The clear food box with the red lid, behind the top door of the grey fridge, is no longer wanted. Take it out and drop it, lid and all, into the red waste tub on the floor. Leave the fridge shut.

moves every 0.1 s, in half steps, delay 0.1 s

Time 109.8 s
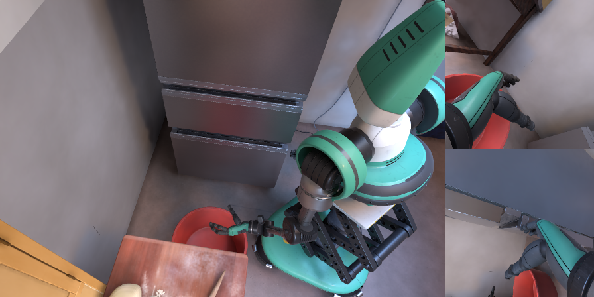C557 R602829451404487475472531591096t515488623i521606624m504606625r487607622l472604602e685757417 L505839379431513571571494570096t515512623i521394624m504394625r487393622l472396602e571758336

hold
E491491
E469467
E438433
E405397
E381371
E370359
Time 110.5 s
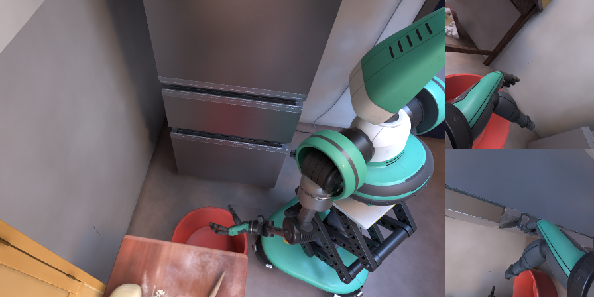C557 R602829451404486475472531591096t515488623i521606624m504606625r487607622l472604602e685757417 L505839379431513571571494570096t515512623i521394624m504394625r487393622l472396602e571758336

E374363
E392383
E424417
hold
hold
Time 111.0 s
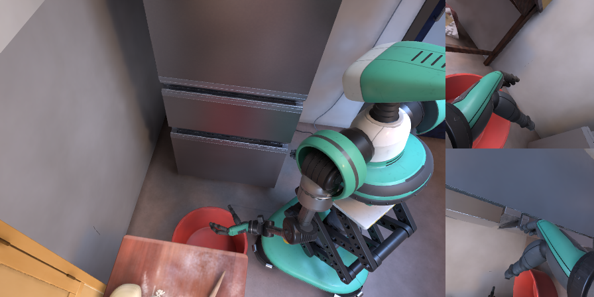C557 R602829451404486475472531591096t515488623i521606624m504606625r487607622l472604602e685757417 L505839379431513571571494570096t515512623i521394624m504394625r487393622l472396602e571758336

hold
hold
hold
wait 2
L500498503
L498496513507502498500
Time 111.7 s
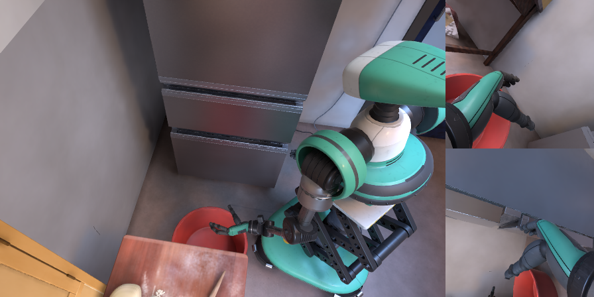C557 R602829451404486475472531591096t515488623i521606624m504606625r487607622l472604602e685757417 L505839379431513571571494570096t515512623i521394624m504394625r487393622l472396602e571758336

L492492534519506494500
L487486560534512488500
L486476588546518482500
L487464610557524475500
L493450632564528468500e483496490
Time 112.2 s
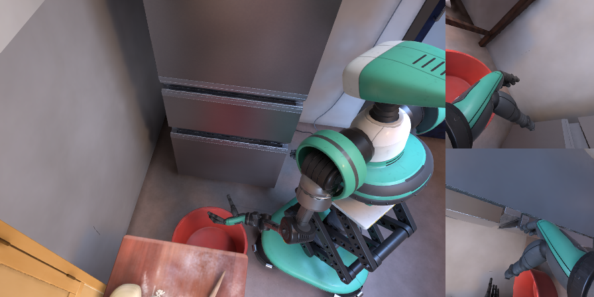C557 R602829451404486475472531591096t515488623i521606624m504606625r487607622l472604602e685757417 L502835393439500579575470559096t515512623i521394624m504394625r487393622l472396602e569758336

L500434648572534462500e483496490
L515416659576540452500e478494489
L532398667577546445500e471492488
L552382667573550437500e468490489
L570368659566554432500e467490487
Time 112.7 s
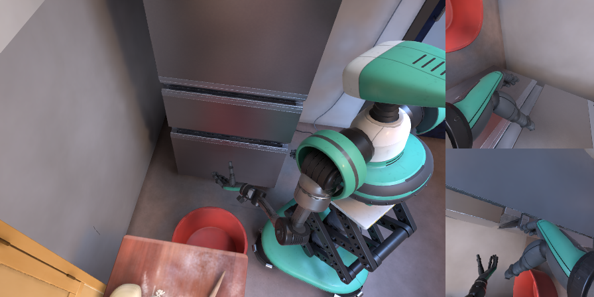C557 R602829451404486475472531591096t515488623i521606624m504606625r487607622l472604602e685757417 L507814432459467585562422500096t515512623i521394624m504394625r487393622l472396602e564757334

L582356640555558431500e465488486
L578348609540558440500e463486482
L559344575525554454500e463482477
L534342541512548471500
L520344517502542487500
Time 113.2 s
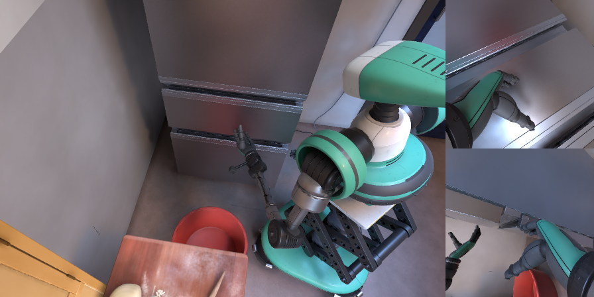C557 R602829451404486475472531591096t515488623i521606624m504606625r487607622l472604602e685757417 L525774461479453585502412452096t515512623i521394624m504394625r487393622l472396602e556753329

L520352500497538500500e456472469
L527366488492536507500e453470469
L533382480490532510500e455470471
L537402475490528510500e468474476
L537420475489522512500e474478481
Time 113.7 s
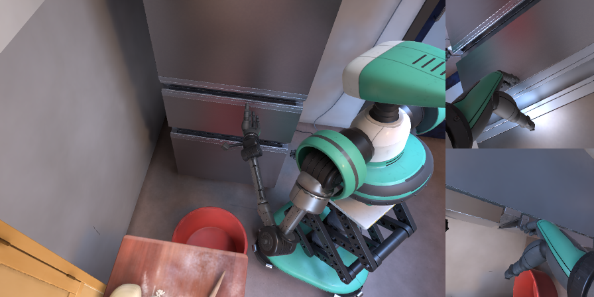C557 R602829451404486475472531591096t515488623i521606624m504606625r487607622l472604602e685757417 L533743458505459591491409459096t515512623i521394624m504394625r487393622l472396602e548747323

L532438474489518512500e481482486
L526456479493512510500
L516472485495508506500
L508486493
L502494497499502502500
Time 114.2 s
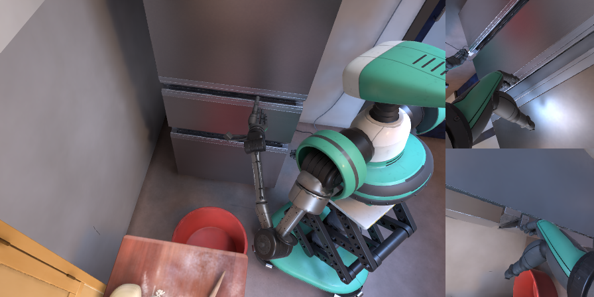C557 R602829451404486475472531591096t515488623i521606624m504606625r487607622l472604602e685757417 L539733454517466593493406467096t515512623i521394624m504394625r487393622l472396602e544744320

hold
hold
hold
L513498525507490500500e557544533
L527496548513480500500e615576570
L534492561516476499500e636578588
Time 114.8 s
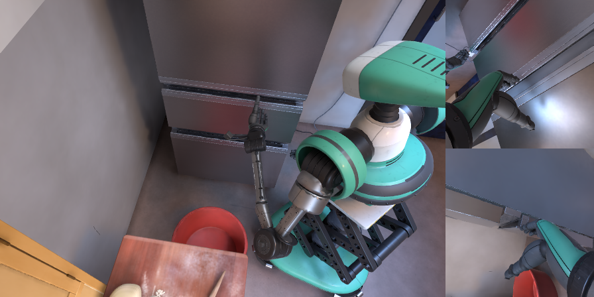C557 R602829451404487475472531591096t515488623i521606624m504606625r487607622l472604602e685757417 L540733455515465592495406465096t515512623i521394624m504394625r487393622l472396602e547746322

L529492557511478498500e609550578
L521492551508484499500
L515492544508490499500
L510490533
L507484523501498498500
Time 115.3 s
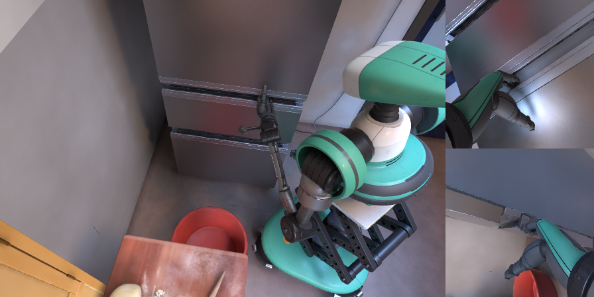C557 R602829451404487475472531591096t515488623i521606624m504606625r487607622l472604602e685757417 L546730469500454589501411454096t515512623i521394624m504397626r487393622l472396602e572759341

L504480515500498500500m500496499
L502476511m499496499
L502478511
hold
Lm499502502
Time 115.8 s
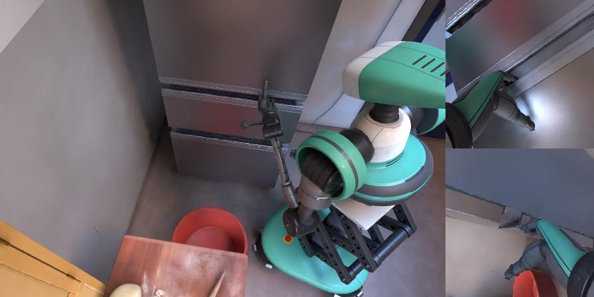C557 R602829451404487475472531591096t515488623i521606624m504606625r487607622l472604602e685757417 L546727470500457590501410457096t515512623i521393624m504391623r488393621l472396602e573760345

R500500500
Li500502501m499503503
Lt505497501i500499500m500501501
Lt534477502i501492496m500495501r500497499
Lt557446489i503477487m500486498r499488496l498496497
L502490511t554419469i505467476m500463485r497476488l494493495
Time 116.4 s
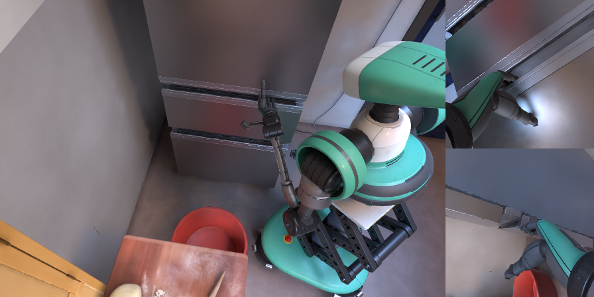C557 R602829451404487475472531591096t515488623i521606624m504606625r487607622l472604602e685757417 L546726470500457590501410457091t547493624i522386621m504388624r487389620l472395602e573760345

Lt518410453m500461481r496472484l491487489
Lt488433461i503486487m500467483r496480486l490484486
Lt478463478i501495494m499480486r498490492l493488488
Lt488488493i501499498m499494495l496492491
Lt495498500i499515508m499504502r500503502l499499498
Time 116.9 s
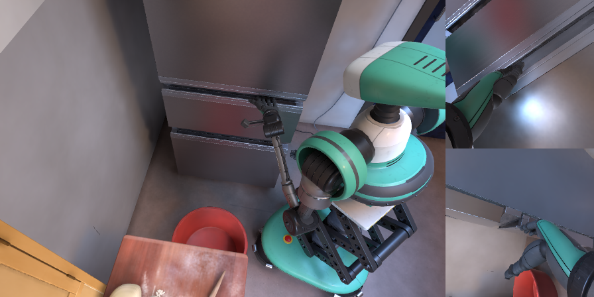C557 R602829451404486475472531591096t515488623i521606624m504606625r487607622l472604602e685757417 L546725470500457590501410457025t560400576i526362603m505358613r483361604l461381590e573760346

Lt502502502i498538511m499526508r501520510l501507505
Lt504504503i497550504m499545503r503543510l504527510
Lt505504502i498540495m499550498r503551500l506542503
R500500503 Lm499534493r502540492l506541494
L501492498i500512496m500515495l503524490
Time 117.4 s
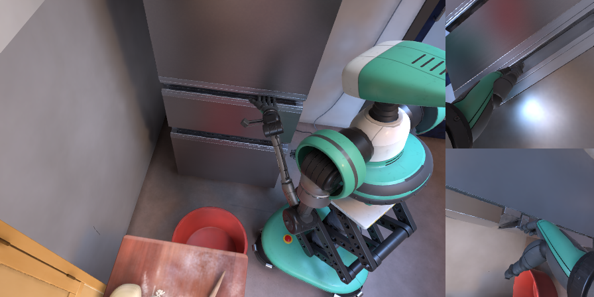C557 R602830452404486475472531591096t515488623i521606624m504606625r487607622l472604602e685757417 L546727473500456590501410456000t564404579i523414608m505411614r486415609l466416597e573760347

L500490490i500506497m500506497l502515493
Li500504497m500504498l501512494
L498494483i500501498m500501499l502511495
L496498482496506499500l501512495
L493500472494510501500l501512495
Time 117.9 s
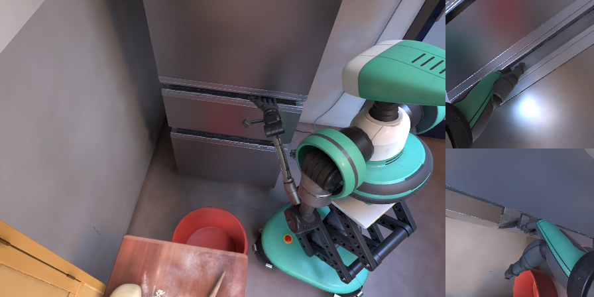C557 R602829452404486475472531591096t515488623i521606624m504606625r487607622l472604602e685757417 L547726474498453588503412453000t564404579i523419605m505417611r486422606l467425592e575760346

L488500456494514501500l502512495
L486500436496518499500l502513494
L482500424494522498500l503513494e446480426
L476500419496526499500l502511495e437470417
L472498421497526500500m500498502l501507496
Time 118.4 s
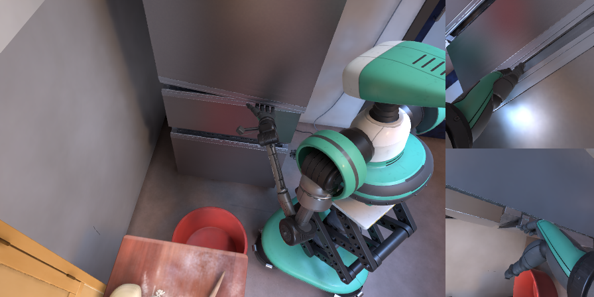C557 R601829451404487475472531591096t515488623i521606624m504606625r487607622l472604602e685757416 L543728460508454588497411454000t564404579i523419605m505419609r486422605l468436588e566756332

L469498421499526502500m500496502l501505496
L466498419500526500500m500495503r501499500l501504497
L461498415503524500500l501503498
R500498497 L455496413503524500500m500494504l501502499
L453496417503524500500m500493504r500499501
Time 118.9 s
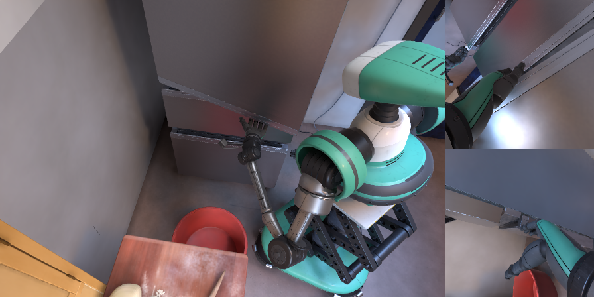C557 R602829452404486475472531591096t515488623i521606624m504606625r487607622l472604602e685757417 L535728440524455586489411456000t565404579i523419605m505418609r487421605l469438588e556744312

L450496420504524501500r500500501l501499500
L448496423504524501500m500493504l501498500
L444496425504524501500r500501500l501499500
L442498428503526500500l501498501
L438498430504524498500l501498501
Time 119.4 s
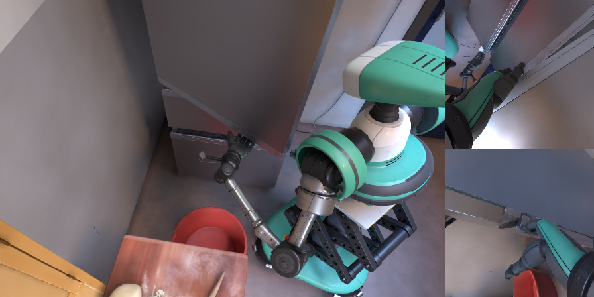C557 R602829451404486475472531591096t515488623i521606624m504606625r487607622l472604602e685757417 L522728421540454579480411458000t565404579i523419605m505415612r487422606l470434590e554740309

L434498432504524501500l500498501
L431498435504524501500m499497501l500498500
L429498438504524501500m500503498
L426498442503524500500m500504497
L425496446503524500500m500504498l500499500e428466518
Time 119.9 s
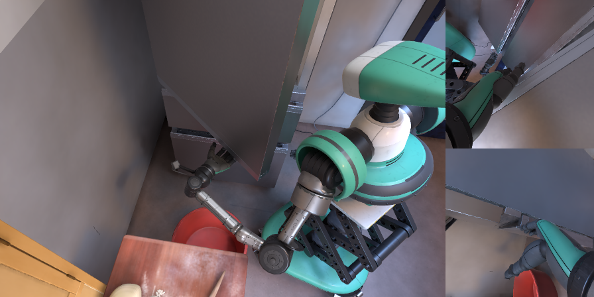C557 R602829451404486475472531591096t515488623i521606624m504606625r487607622l472604602e685757417 L506728406554452569472412461000t565404579i523419605m505414612r487422606l470431591e542736311

L426496452503522500500e427460520
L431498458503520500500l499500500e432460524
L437498464503518500500
L445498471500514500500l499501500
L453498477500512500500
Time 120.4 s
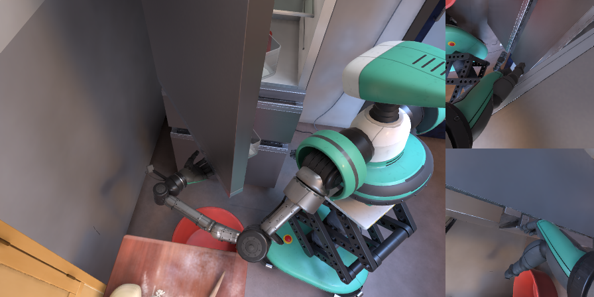C557 R602829451404487475472531591096t515488623i521606624m504606625r487607622l472604602e685757417 L491728396564451559465413465000t565404579i523419605m505416611r487422606l469431591e528729316

L462500484500510500500
L470498487501508498500
R500500500 L477498490500506500500
L485498494
L492500497e491490506
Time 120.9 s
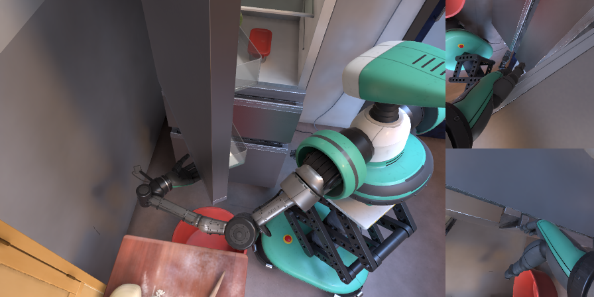C557 R602829451404487475472531591096t515488623i521606624m504606625r487607622l472604602e685757417 L482728391568451554463413468000t565404579i523419605m505416611r487422606l469432591e519724324

Le496494499
hold
hold
hold
L500514500500502500500
L500532500e497502508
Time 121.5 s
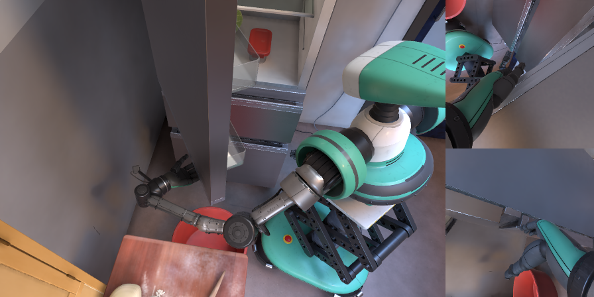C557 R602829451404486475472531591096t515488623i521606624m504606625r487607622l472604602e685757417 L482728391568451554463413468000t565404579i523419605m505416611r487422606l469432591e518723325

L502542501e497502508
L504546501502498501500e502504504
L524562498504494505500e522516484
L545584494504488511500
L558594493505488516500
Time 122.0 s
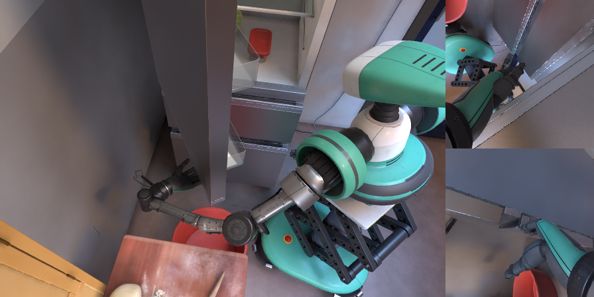C557 R602829451404486475472531591096t515488623i521606624m504606625r487607622l472604602e685757417 L485741391568451555465413466000t565404579i523419605m505416611r487422606l469432591e522726322

L557590498507490520500
L558586506506492522500
L559582515505492524500
L563576523505494526500
L564572531504496531500
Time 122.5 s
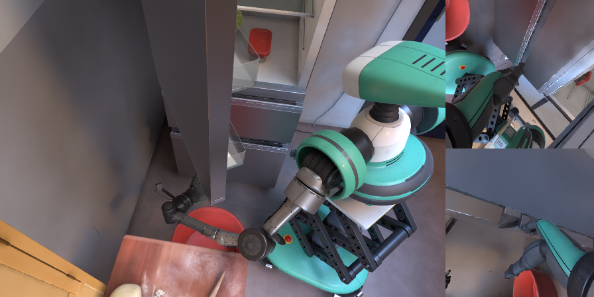C557 R602829451404487475472531591096t515488623i521606624m504606625r487607622l472604602e685757417 L499764393571461558484410458000t565404579i523419605m505416611r487422606l469432591e534734316

L561562539503498532500
L556550545502500534500
L554540548502500537500
L553534550502500537500
L552530554504500538500
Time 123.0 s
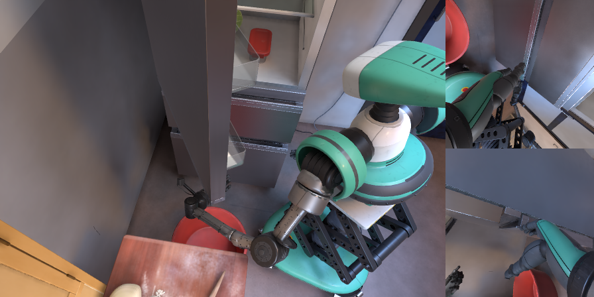C557 R602829451404486475472531591096t515488623i521606624m504606625r487607622l472604602e685757417 L514778403580481557511411455000t565404579i523419605m505416611r487422606l469432591e543739314

L551526556504500538500e522508494
L548518559505500539500
L545512559505500539500
L542502560508498539500
L540494560509496537500
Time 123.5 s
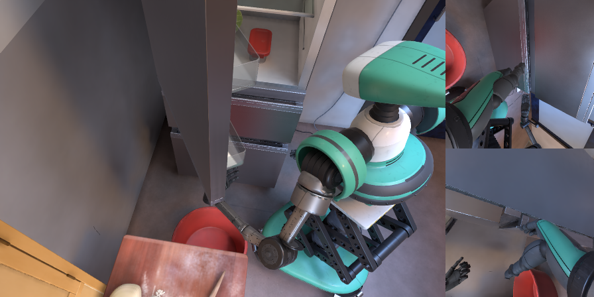C557 R602829451404486475472531591096t515488623i521606624m504606625r487607622l472604602e685757417 L526784417583505556539422451000t565404579i523419605m505416611r487422606l469432591e548741313

L535486559512496537500
L532480557512496537500
L528474556515494536500
L526468555516494535500
L522458554518494536500
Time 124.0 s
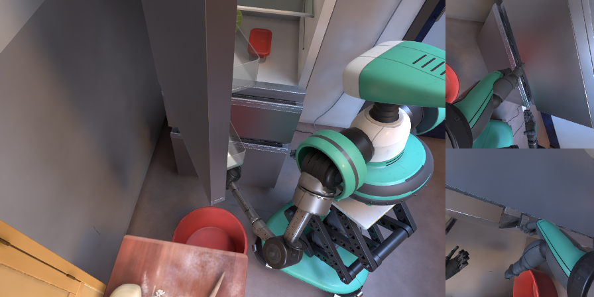C557 R602829451404486475472531591096t515488623i521606624m504606625r487607622l472604602e685757417 L534781432576524561562445445000t565404579i523419605m505416611r487422606l469432591e553744314

L517452553519494534500
L511446551519492534500
L510442550520492533500
L507434550519492532500
L503426555519490532500
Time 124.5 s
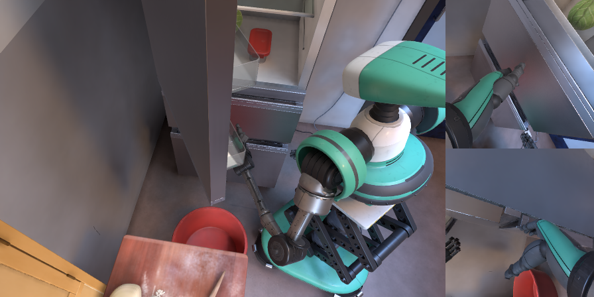C557 R602829451404486475472531591096t515488623i521606624m504606625r487607622l472604602e685757417 L537770444564534568576472442000t565404579i523419605m505416611r487422606l469432591e556748318

L500418560519488532500
L497412560517488530500
L494408561514488528500
L490406560511488526500
L488406562510488523500
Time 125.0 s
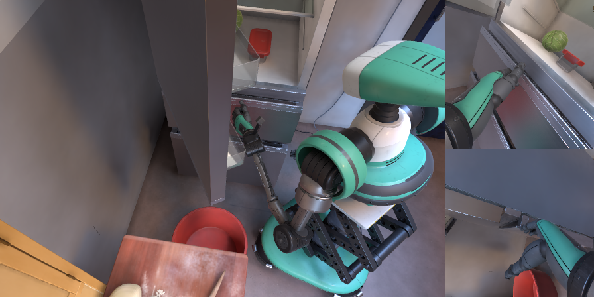C557 R602829451404486475472531591096t515488623i521606624m504606625r487607622l472604602e685757417 L536747461546539580585504448000t565404579i523419605m505416611r487422606l469432591e564757336

L488406562510488520500e483514585
L487408563508486519500e458502581
L486408565507486518500e444494583
L486408565506488515500e447488590
L487416563506490512500e448482586
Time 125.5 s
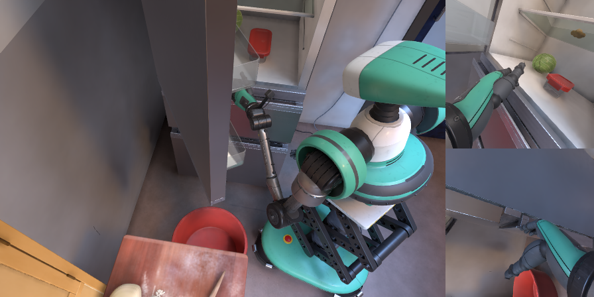C557 R602829451404486475472531591096t515488623i521606624m504606625r487607622l472604602e685757417 L532724477531539587588523459000t565404579i523419605m505416611r487422606l469432591e555758358

L491444541504494508500e465484553
L496476515502498504500
hold
L500500497
hold
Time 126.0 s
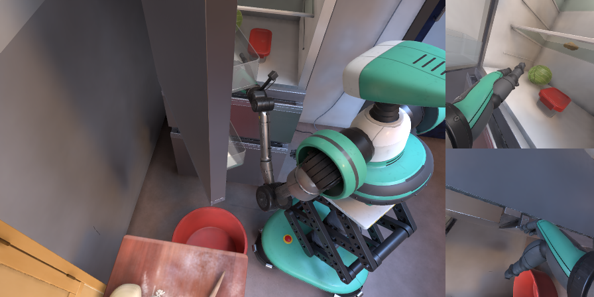C557 R602829451404486475472531591096t515488623i521606624m504606625r487607622l472604602e685757417 L531714484526539589588528462000t565404579i523419605m505416611r487422606l469432591e550756365

Lt503503502i500498502
Lt517526513i500488506m500493501r500497501l500499501
Lt514561530i499469508m500481503r500488503l500491506
Lt488593535i498460502m500469502r500467505l501470508
Lt446604519i498465496m499461496r500461502l501453498
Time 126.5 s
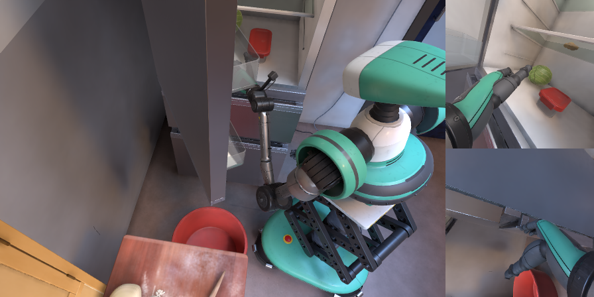C557 R602829451404486475472531591096t515488623i521606624m504606625r487607622l472604602e685757417 L531714484526539589588528462004t579426592i523407612m505409613r487418607l469429593e550756365

Lt438575502r500463496l502458490
Li500491496m500484494r500478493l501474486
Lt480517489r500489494
Lt497509494m500499499r500495497l500495494
Lt498505497
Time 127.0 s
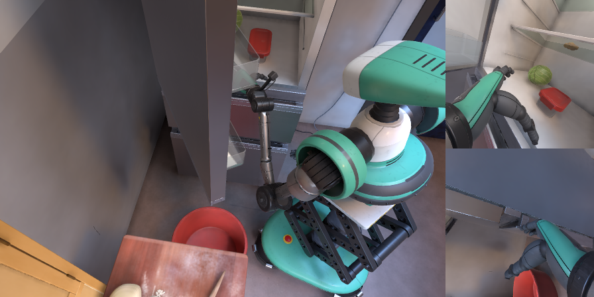C557 R602829451404486475472531591096t515488623i521606624m504606625r487607622l472604602e685757417 L531715484526539589588528462096t517533609i521370607m504369608r487371605l470378587e550756365

R500500500 L500498500t499502498
R500506500e503506502 Lt497500499
R501512498e504512505 Lt499500499l500499499
R501518498e508518506 L500498500e494520515
R500522500e508522506 Lt500500499e490522520
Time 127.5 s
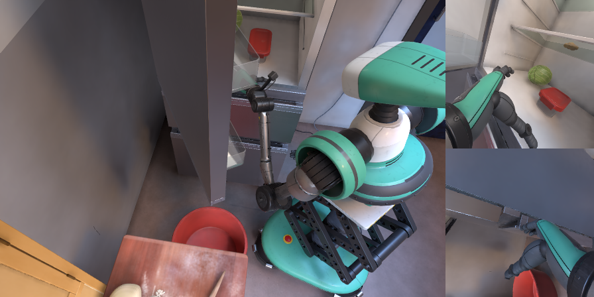C557 R602831451404487475472531591096t515488623i521606624m504606625r487607622l472604602e685758417 L531715484526539588588527462096t515536607i521370607m504370608r487369604l469376584e550757366

R500528500e508528506 Le486528525
R501534498498500499500e510534507 Le484534528
R501536498e510538507 L500496500e482538534
R501540498e510542507 Le479540541
R500542500e510546507 Le477542547
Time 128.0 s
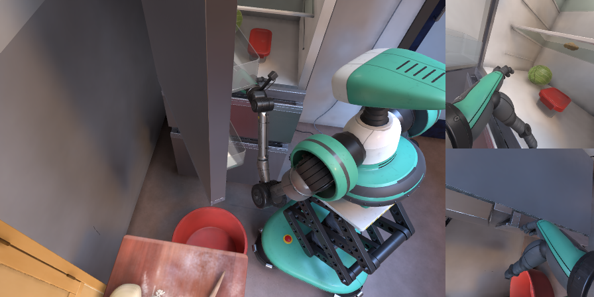C557 R602839451404487475472532591096t515488623i521606624m504606625r487607622l472604602e687768419 L531714484526539589588527462096t515536606i521370607m504370608r487369604l469375583e546766374

R500544500e510548510 Le474544551
R500544500e510548510 Le475542553
R500546500e507548510 Le475540556
R502546501e507548510 Le474536558
R500544500e507548510 Le472534559
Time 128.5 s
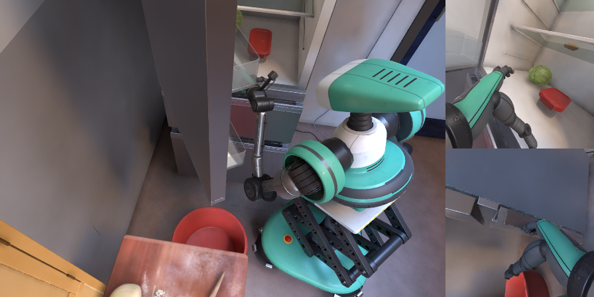C557 R602851451404487475472532591096t515488623i521606624m504606625r487607622l472604602e689780422 L530714484526539589588527462096t515536606i521370607m504370608r487369604l469375583e539776387

R499542502e509546512 Le473532562
R499540502e510546510 Le472530564
R500538500e513544510 Le472526564
R500532500e513540510 Le475522559
R499528502e510534510 L501500498e480518550
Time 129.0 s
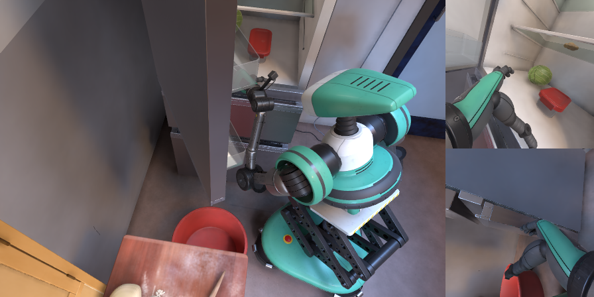C557 R602862451404487475472532591096t515488623i521606624m504606625r487607622l472604602e692791424 L530714484526539589589527462096t515536606i521370607m504370608r487369604l469375583e533783403

R499522502e506528509 L503500500e484514538
R499518502e503522510 Le488510529
R500512503502500501500e503516510 L500500500e491506521
R499508502e501512508 Le496506512
Re501506506
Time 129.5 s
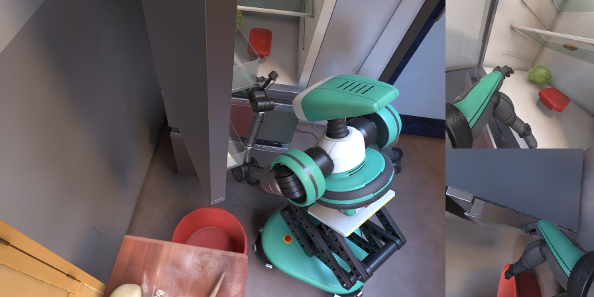C557 R602866451404487475472531591096t515488623i521606624m504606625r487607622l472604602e693795426 L531714484526538589588528462096t515536606i521370607m504370608r487369604l469375583e530785410

hold
R501500498
hold
hold
L520500540492494497500t500499501i500501501m500501501r500502501l501501502e475468513
L538498576484486491500t500493507i500507506m500507506r500507506l502506507e456430535
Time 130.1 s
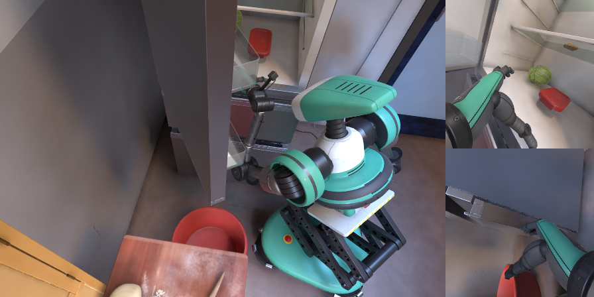C557 R602866451404487475472531591096t515488623i521606624m504606625r487607622l472604602e693796427 L531714484526538589588528462096t515536606i521370607m504370608r487369604l469375583e530785411

L546498585481478486500t500488510i500512510m500512510r500512510l502509510e458410549
L543502565482474484500t500490508i499503502m500502501r500505505l501504504e476416552
L535502544482472484500t500502499i500501501m500501501r500501501e493422550
L524500528484472485500t500502499i500504503m500504503r500503502l501502502e502430544
L513498512488482489500t500501499i500504504m500505504e502454527
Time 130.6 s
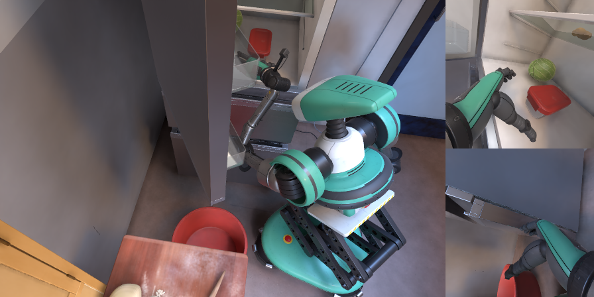C557 R602866451404487475472531591096t515488623i521606624m504606625r487607622l472604602e693796427 L539715500515549586596513476096t515527615i521377612m504376613r487377612l471383592e522767421

L505500504t500497502i500505504m500505504
Lt500497502i500502501m500502501
hold
Lt500497501
L504504518t500491504i500506503m500504501e494492498
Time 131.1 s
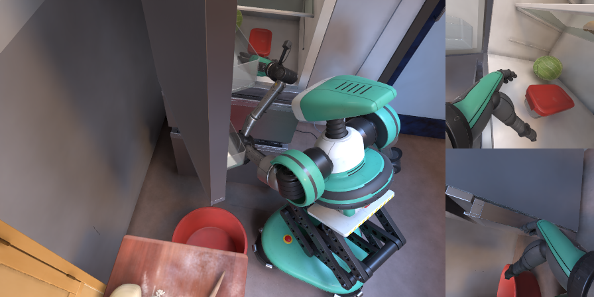C557 R602866451404487475472531591096t515488623i521606624m504606625r487607622l472604602e693796427 L541715502510552585598507484096t515526615i521382617m504382618r487381614l472384594e523761425

L509516552500498500500t500498501i500502501m500501500e483472500
L513524575t500501500i500499500m500499500e479456501
L512526577e482454504
L510518566e488456506
L508514556e498468509
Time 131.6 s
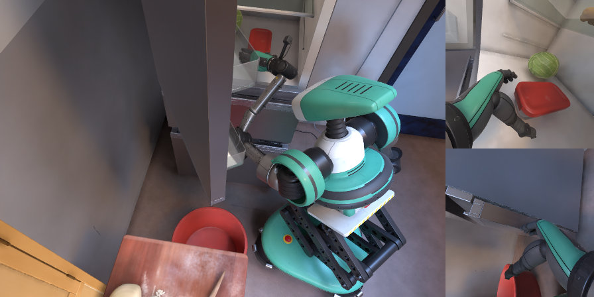C557 R602866451404487475472531591096t515488623i521606624m504606625r487607622l472604602e693796427 L543719514510552585599507485096t515523617i521383618m504382618r487381614l472384594e520754425

L507512548e509480512
L507510543500500500500
L506508532
hold
hold
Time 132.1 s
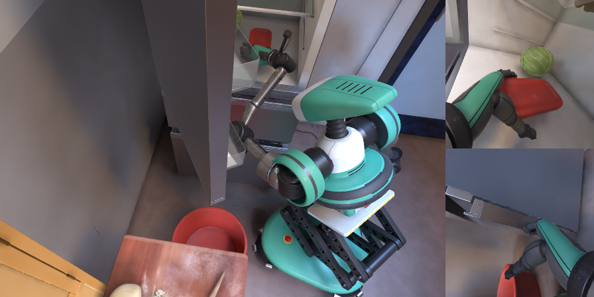C557 R602866451404487475472531591096t515488623i521606624m504606625r487607622l472604602e693796427 L545722526509552585599507485096t515524616i521382617m504382618r487381614l472384594e522749428

L500500500
hold
Lt492501500i500507505m500508506
Lt484502497i500517506m500515504
Lt486498500i501507504m500516504
L500500500t493489504i499514505m500518503
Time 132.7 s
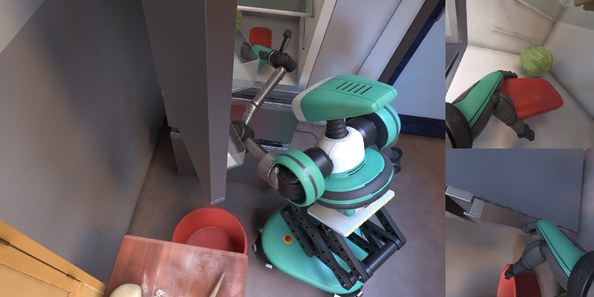C557 R602866451404487475472531591096t515488623i521606624m504606625r487607622l472604602e693796427 L545722526509552585599507485096t508525616i522387621m504388622r487381614l472384594e522749428

Lt500480508i499503502m500513503
Lt499476507i499511503
Lt497477505i499510502
hold
Lt500488503i498509503
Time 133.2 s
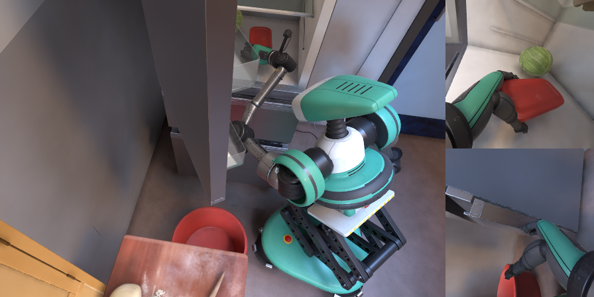C557 R602866451404487475472531591096t515488623i521606624m504606625r487607622l472604602e693796427 L545722526509552585599507485091t498508621i522396624m504408626r487381614l472384594e522749428

Lt503492502
Lt504494503i497510503
Lt504494502
hold
hold
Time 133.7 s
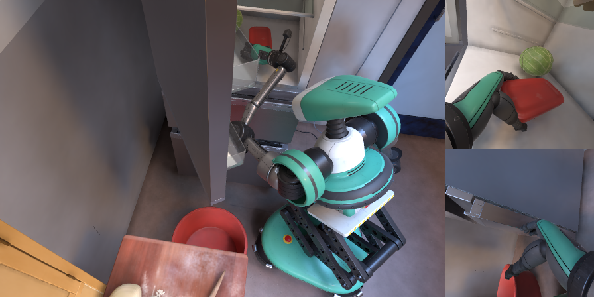C557 R602866451404487475472531591096t515488623i521606624m504606625r487607622l472604602e693796427 L545722526509552585599507485092t500508621i521396624m504408626r487381614l472384594e522749428

L500494493504500498500
L500486487507500498500
L498480483508500499500
L496478482508500499500
L496478482508500499500e484496491
